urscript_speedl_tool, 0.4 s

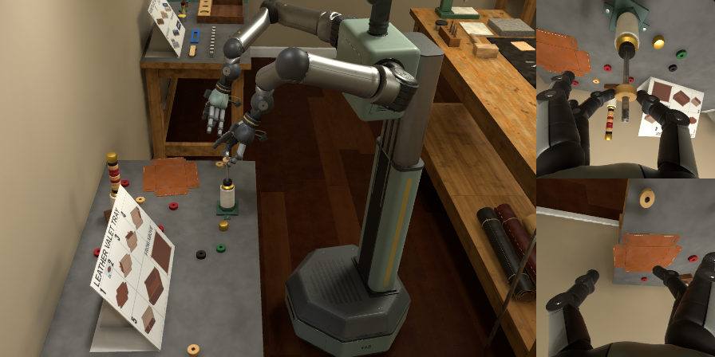R -201 1108 1900, -40 91 -12, 30 0 -95, 79, tips 0 -49 145, 23 102 130, 0 47 147, -23 103 129. L -100 1067 1583, -48 85 -21, 37 -2 -93, 27, tips 0 24 145, 23 -77 145, 0 -21 146, -23 -81 144. Base. Camera 1291, 2 59 81, 100 -4 0

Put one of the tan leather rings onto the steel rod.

speedl(in_tool([0.000, 0.000, 0.000, 0.00, 0.00, 0.00]), a=5) # right
rq_move(94) # right
set_thumb([0.000, 0.000, 0.000]) # right
set_index([0.000, 0.000, 0.000]) # right
set_middle([0.000, 0.000, 0.000]) # right
set_ring([0.000, 0.000, 0.000]) # right
speedl(in_tool([0.083, -0.002, 0.132, 0.00, 0.00, 0.00]), a=5) # left
rq_move(230) # left
set_thumb([0.000, 0.000, 0.000]) # left
set_index([0.000, 0.000, 0.000]) # left
set_middle([0.000, 0.007, -0.002]) # left
set_ring([0.000, 0.010, 0.003]) # left
set_base([0.000, 0.000, 0.000])
